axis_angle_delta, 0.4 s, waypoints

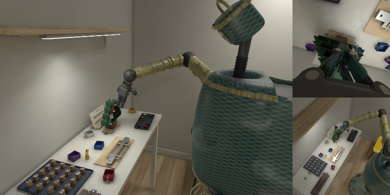R 743 -265 197, 31 3 -95, -10 100 0, 0. Base. Camera 106 847 722, 35 -87 -34, -92 -38 3

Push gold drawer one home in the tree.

position: -1.3 -0.5 -0.2; rotation: -0.48 -0.84 -0.27 0.4; gripper: 0.1
base: 0.0 0.0 0.0
